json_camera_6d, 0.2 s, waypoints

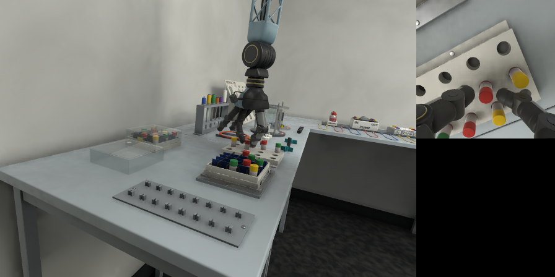R 140 1 806, -9 97 23, -56 -24 80, 28, tips 0 -27 176, 30 125 157, 0 25 178, -30 125 157. Camera 235, 9 -97 -23
{"arm": {"position": [0.140, 0.001, 0.806], "rotation": [-0.827, 0.059, -0.559, -0.555, -0.241, 0.796], "gripper": 0.028, "thumb": [0.000, -0.027, 0.176], "index": [0.030, 0.125, 0.157], "middle": [0.000, 0.025, 0.178], "ring": [-0.030, 0.125, 0.157]}}

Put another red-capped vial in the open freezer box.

{"arm": {"position": [0.140, 0.001, 0.806], "rotation": [-0.827, 0.059, -0.559, -0.556, -0.241, 0.796], "gripper": 0.020, "thumb": [0.000, -0.021, 0.175], "index": [0.030, 0.127, 0.155], "middle": [0.000, 0.020, 0.177], "ring": [-0.030, 0.127, 0.155]}}
